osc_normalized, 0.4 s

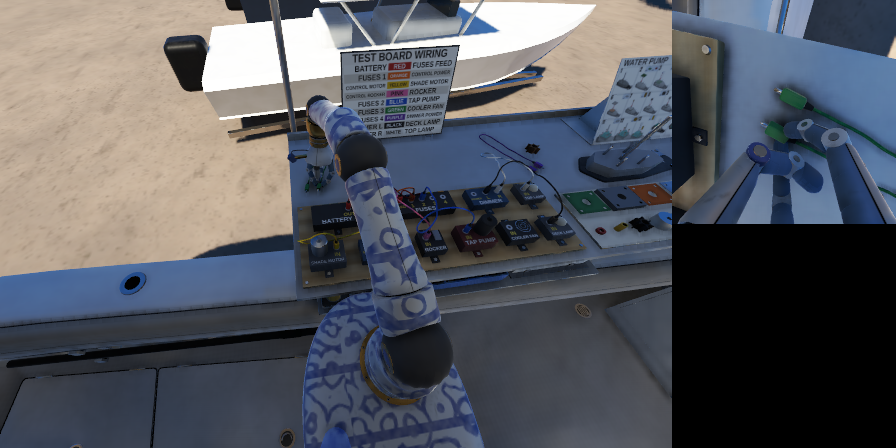R 632 113 19, -18 7 -98, 94 -29 -19, 19, tips 0 28 101, 11 2 144, -13 3 145. Base. Head -8 55. Camera 12 142 650, 57 -8 -82, -14 -99 0

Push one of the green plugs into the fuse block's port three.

[-0.070, -0.064, 0.304, -0.031, -0.046, 0.232, 0.79, 0.000, 0.000, 0.000, 0.000, 0.000, 0.000, 0.000, 0.000, 0.000, 0.000, 0.000, 0.000, 0.000, 0.000]
